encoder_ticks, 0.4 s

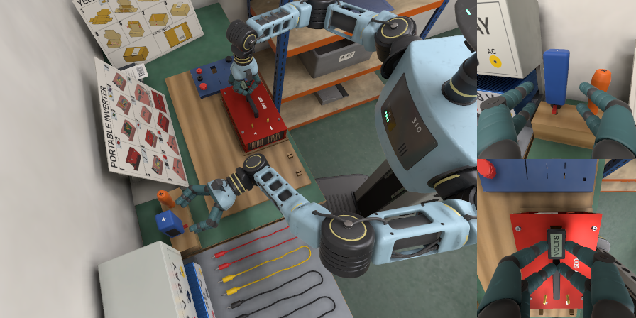R joints 63 61 -55 100 -101 103 19, 478 -318 117, 0 0 -100, -96 -26 0, 21, tips 19 -19 131, 19 19 131, -19 8 128, -19 -8 127. L joints 97 11 -123 83 -160 87 30, 676 125 165, 90 42 -16, 42 -91 0, 66, tips 18 41 131, 19 -41 131, -19 -41 131, -19 41 131. Torso joints 682. Base. Camera 519 333 896, 1 -44 -90, -99 10 -6
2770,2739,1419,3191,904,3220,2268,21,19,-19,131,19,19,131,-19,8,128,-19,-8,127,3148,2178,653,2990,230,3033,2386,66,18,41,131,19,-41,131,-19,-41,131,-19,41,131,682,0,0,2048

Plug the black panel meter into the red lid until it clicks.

2769,2736,1416,3187,900,3220,2270,25,19,-21,131,19,21,131,-19,14,130,-19,-10,127,3149,2178,653,2990,230,3033,2386,66,18,42,131,19,-41,131,-19,-41,131,-19,41,131,682,0,0,2048
